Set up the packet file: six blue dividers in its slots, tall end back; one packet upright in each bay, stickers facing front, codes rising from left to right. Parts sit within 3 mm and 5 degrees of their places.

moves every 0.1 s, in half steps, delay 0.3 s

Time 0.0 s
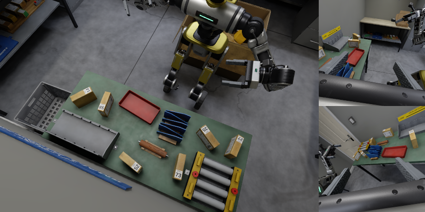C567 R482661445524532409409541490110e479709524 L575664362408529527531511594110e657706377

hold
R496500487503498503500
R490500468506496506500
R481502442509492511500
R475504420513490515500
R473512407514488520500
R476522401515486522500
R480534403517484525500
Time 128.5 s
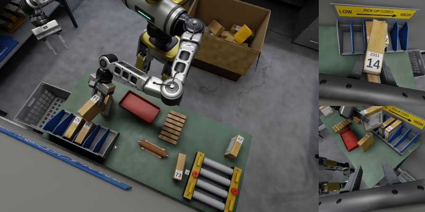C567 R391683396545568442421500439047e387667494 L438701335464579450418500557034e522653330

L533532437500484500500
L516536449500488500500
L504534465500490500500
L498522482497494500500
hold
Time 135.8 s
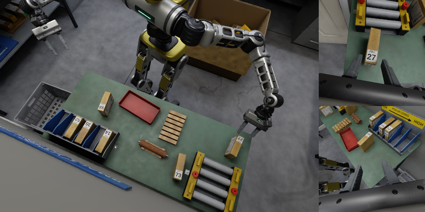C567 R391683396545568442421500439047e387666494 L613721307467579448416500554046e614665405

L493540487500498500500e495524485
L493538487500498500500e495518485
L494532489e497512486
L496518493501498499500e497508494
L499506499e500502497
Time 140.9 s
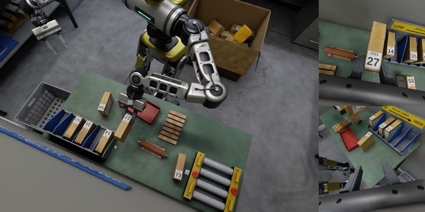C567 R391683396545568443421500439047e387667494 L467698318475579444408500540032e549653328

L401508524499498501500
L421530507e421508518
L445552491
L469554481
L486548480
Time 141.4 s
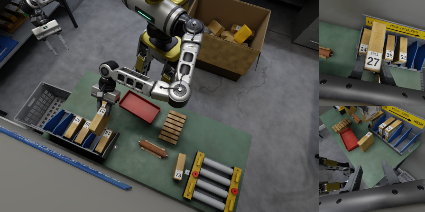C567 R391683396545568442421500439047e387667494 L440701325477579443407500538032e521656330

L497526486
hold
L501498499500500500500
hold
L500502497
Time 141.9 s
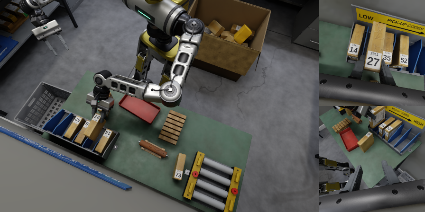C567 R391683396545568442421500439047e387667494 L436710321476579443408500538032e518660332

L496514487
L491530475
L487542468500500500500
L485548466
L490548476
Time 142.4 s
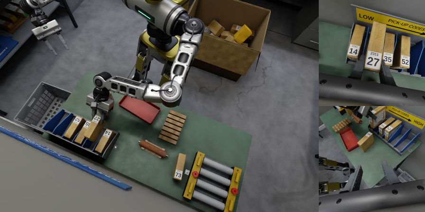C567 R391683396545568442421500439047e387667494 L435714318476579443408500538032e517661332

L496546487
L499542496
L500536500
L500528500
L501522501
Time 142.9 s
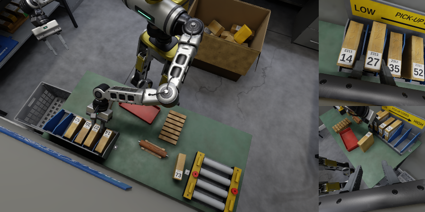C567 R391683396545568442421500439047e387667494 L433727312477579444408500538032e515668334

L500512500
hold
hold
hold
L501500501500500500510
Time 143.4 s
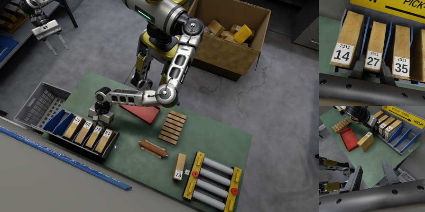C567 R391683396545568442421500439047e387667494 L432732312477579443408500538032e515670335

L501500501500500500506
L500500500
hold
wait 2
L504482513
L509462525
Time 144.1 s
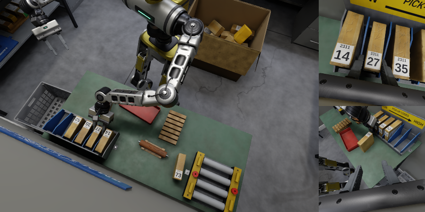C567 R391683396545568442421500439047e387667494 L432732312477579443408500538038e515670335

L515444534
L516440538e511468489
L513450529
L512464517501498499500
L526470508
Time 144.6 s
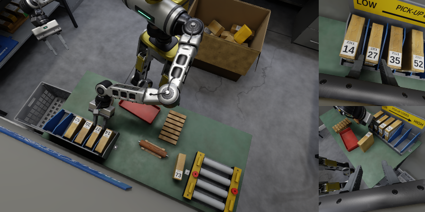C567 R391683396545568442421500439047e387667494 L435721319476579443408500538038e517665333

L550474503500498500511
L578482494500496500500
L597492488500496500500
L606498483500496500500
L607500481499496499500
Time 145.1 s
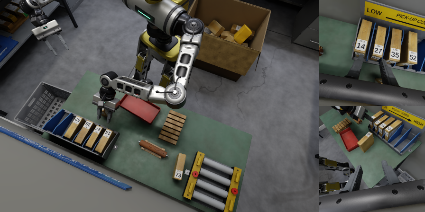C567 R391683396545568442421500439047e387667494 L446713322478579443407500536049e527661330

L606500480499496499500e606486502
L604500478500496500500e606480511
L604500473500496500500
L603500469501496499500
L601500464501496499500
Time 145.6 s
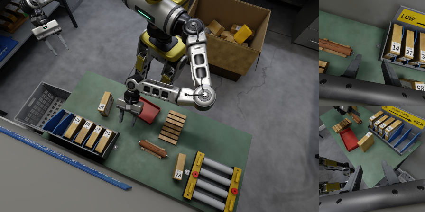C567 R391683396545568442421500439047e387667494 L475713316479579442406500533049e555658329

L598500462500496500500
L597500457500496500500
L597498455500496500500
L595498450499496499500
L594500446499496499500
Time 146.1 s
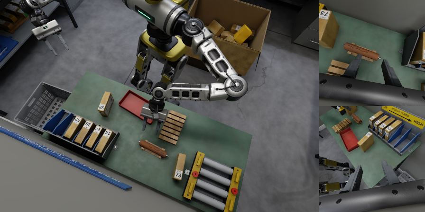C567 R391683396545568442421500439047e387667494 L503713306481579442405500530049e583655341

L592500445500496500500
L588502443500496500500
L578516445500496500500
L563532449500496500500
L539542465500496500500
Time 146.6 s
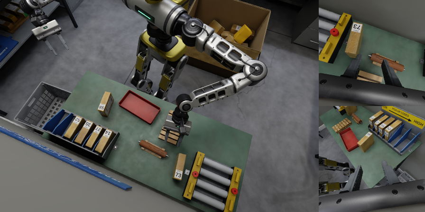C567 R391683396545568442421500439047e387667494 L528712292484579441404500527049e599650355

L515540481
L504524493
L501508499
hold
hold
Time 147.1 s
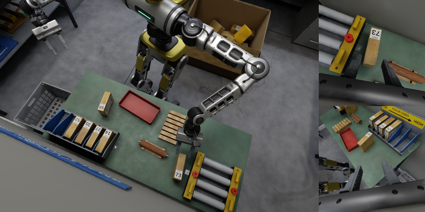C567 R391683396545568442421500439047e387667494 L537721283485579440403500524049e599650355

L496516493
L495534485
L497544480
L495546482
L495544482
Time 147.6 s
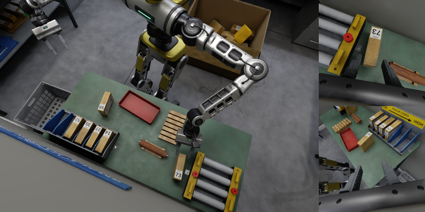C567 R391683396545568442421500439047e387667494 L537725282485579440403500524049e598651353

L497536483
L498520490
hold
hold
L501500501500500500495
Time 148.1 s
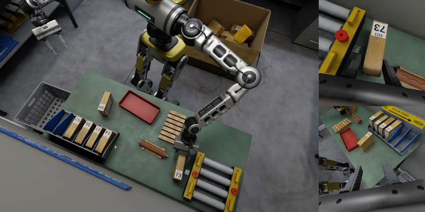C567 R391683396545568442421500439047e387667494 L536735277485579440403500524049e593654348

L500500500
hold
L500500500500500500495
hold
L500500500500500500495
hold
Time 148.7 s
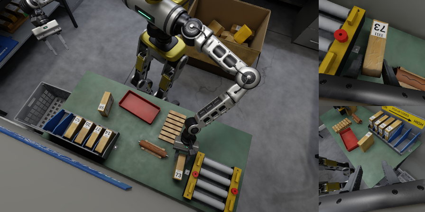C567 R391683396545568442421500439047e387667494 L536735278485579440403500524039e593654348

L500500500500500500495
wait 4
R520502491500498500505 L500478500
R544506484500492500500 L500456500
R570510473500486500500 L500438500
R587512465500484500500 L500436500
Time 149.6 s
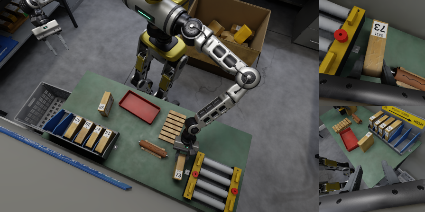C567 R391683396545568442421500439048e387667493 L536735278485579441403500524035e593654349

R597514460500482500500 L497444500499506499500
R598514459499482499500 L494454503499514499500
R598514459499482499500 L485446513500524500500
R598514462500480500500 L476436522500530500500
R597514463500480500500 L469444532499530501500
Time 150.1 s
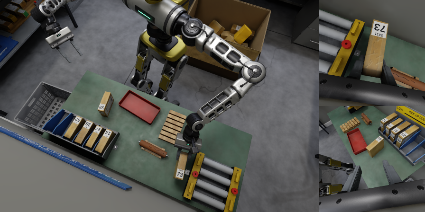C567 R413686387553568449430500428052e386672482 L535720278484579441404501527035e598651353

R591514463500482500500 L465462536499528501500
R572510472500486500500e506510459 L467478532500530500500e509508511
R549506481500492500500e506502462 L469488529500534500500
R524502490500496500500 L465492536500536500500
R507500496 L458498549500536500500
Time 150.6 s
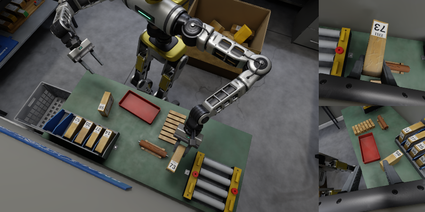C567 R438690377561568459444500417052e388677464 L528707285468579447414500552035e602649358

L449494556500538500500
L443496562500538500500
L440498565501536501500
L442498566501536501500
L443496565500538500500
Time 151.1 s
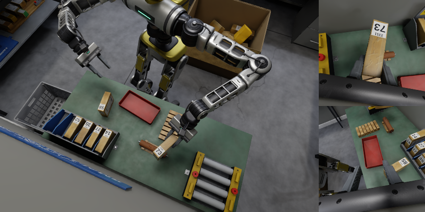C567 R443690375562568461446500416052e389677461 L517705297453579461437501577035e602650358

L443496565500538500500
L442498566500538500500
L443498567500536500500
L445496566500536500500
L446496565501538501500
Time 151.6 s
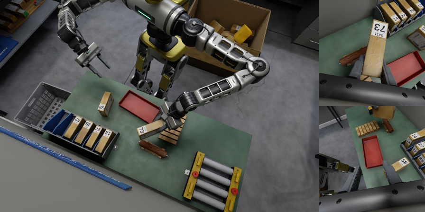C567 R443690375562568461446500416052e389677461 L501704315442579480467500594035e598651353

L445496566501538501500
L445498566500536500500
L446498567500536500500
L447496566500538500500
L447496566499538501500e443500461
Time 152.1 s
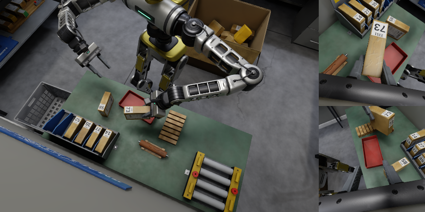C567 R443691375562568461446500416052e389677461 L486704334439579501502500600035e589652344

L447496566501536501500
L449496564501536501500
L452498562500534500500
L461498549500528500500
L474496533500520500500
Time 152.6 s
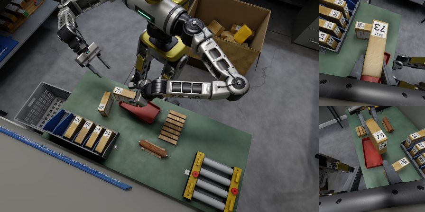C567 R443690375562568461446500416052e389677461 L472703352443579522536500593035e573654334

L488498516
L496498504500502503500
hold
hold
R508512494
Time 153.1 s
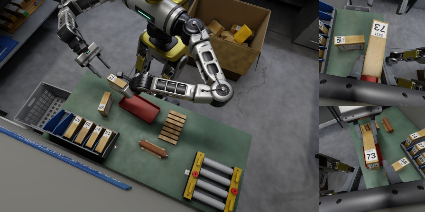C567 R443691375562568461446500416052e389677461 L464703361448579532553500585035e563655331

R520524486
R528530483
R529530481
R527530484497500500500 L500500500
R522524485
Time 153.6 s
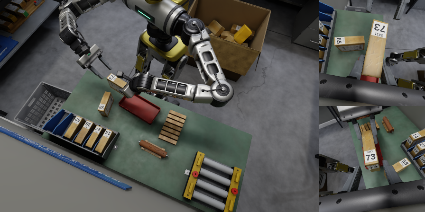C567 R446694373562568461446500416052e390679459 L464703361448579533553500585035e564655331

R513514493
hold
hold
R499500499500500500495
hold
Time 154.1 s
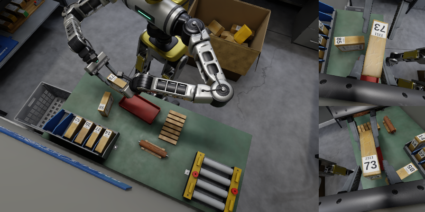C567 R451700369562568460446499416052e392682456 L464703361448579533553500585035e564655331

hold
hold
hold
hold
R500498500500500500495
hold
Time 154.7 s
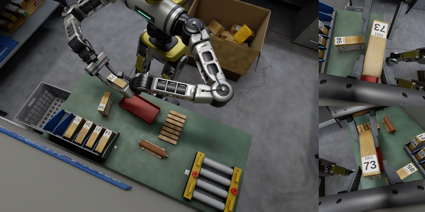C567 R451700369562568460446499416047e392682456 L464703361448579533553500585035e564655331

R500500500500500500495
hold
R500500500500500500495
hold
R500500500500500500495
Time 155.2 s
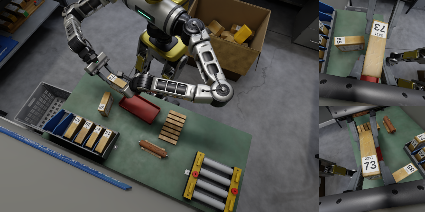C567 R451700369562568460446499416037e392682456 L464703361448579533553500585035e564655331

hold
hold
L500500500500500500514
hold
hold
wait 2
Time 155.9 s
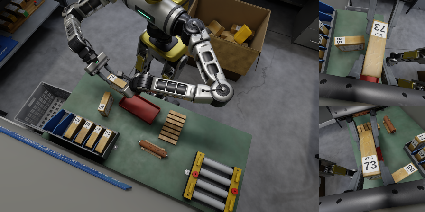C567 R451700369562568460447499416035e392682456 L464703361448579532553500585049e564655331

hold
L511486494
L521468487
L535450478
L542444471
L538464470500496500500
L531494468501490499500
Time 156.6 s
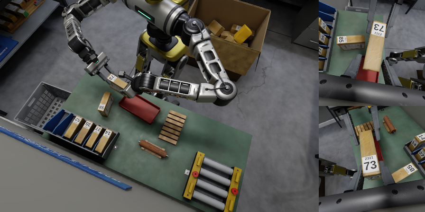C567 R451700369562568460447499415035e392682456 L468696359448579532553500585049e569653333

R491500494500506500500 L526528461501484499500
R480498489500516500500 L525556452500478500500
R469496481500526500500 L525572449500474500500
R460496475500532500500 L525572449500472500500
R456498474499536499500 L518558459499478499500
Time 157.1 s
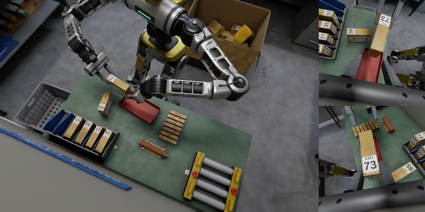C567 R449700368559568457442499419035e392682457 L477698348444579526543500590049e579653338

R453498474499536499500 L514540471499486499500
R454498475500536500500 L507520487500492500500
R454496472500536500500 L504506496
R454496475500536500500
R452496475499538499500
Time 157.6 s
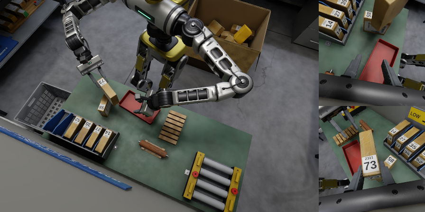C567 R437699361543568440419500442035e391681460 L481711339441579517527500596049e584655341

R453496474499538499500
R454498475500536500500
R453498477500536500500
R453496477500536500500
R453496477499536501500
